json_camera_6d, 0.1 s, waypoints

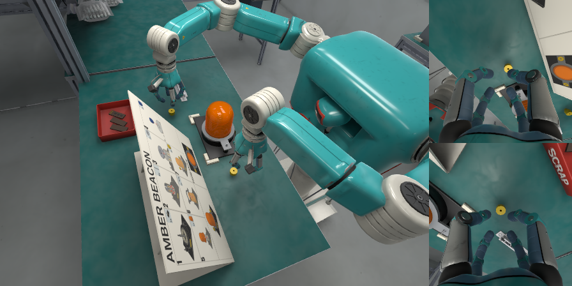R -160 -163 800, -7 59 81, -36 -77 53, 43, tips 0 -30 123, 25 0 123, 0 26 123, -26 0 123. L 88 52 633, -6 59 81, -82 44 -38, 36, tips 0 25 123, 25 0 123, 0 -25 123, -25 0 123. Camera 1398, 7 -59 -81
{"right": {"position": [-0.160, -0.163, 0.800], "rotation": [-0.929, 0.257, -0.267, -0.364, -0.767, 0.528], "gripper": 0.043, "thumb": [0.000, -0.030, 0.123], "index": [0.025, 0.000, 0.123], "middle": [0.000, 0.026, 0.123], "ring": [-0.026, 0.000, 0.123]}, "left": {"position": [0.088, 0.052, 0.633], "rotation": [0.573, 0.682, -0.455, -0.818, 0.436, -0.377], "gripper": 0.036, "thumb": [0.000, 0.025, 0.123], "index": [0.025, 0.000, 0.123], "middle": [0.000, -0.025, 0.123], "ring": [-0.025, 0.000, 0.123]}}

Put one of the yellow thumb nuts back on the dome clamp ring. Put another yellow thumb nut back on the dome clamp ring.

{"right": {"position": [-0.161, -0.150, 0.817], "rotation": [-0.902, 0.309, -0.302, -0.426, -0.748, 0.508], "gripper": 0.033, "thumb": [0.000, -0.026, 0.123], "index": [0.023, 0.000, 0.122], "middle": [0.000, 0.023, 0.122], "ring": [-0.022, 0.000, 0.122]}, "left": {"position": [0.067, 0.060, 0.678], "rotation": [0.737, 0.573, -0.358, -0.673, 0.570, -0.472], "gripper": 0.036, "thumb": [0.000, 0.025, 0.123], "index": [0.025, 0.000, 0.123], "middle": [0.000, -0.025, 0.123], "ring": [-0.025, 0.000, 0.123]}}
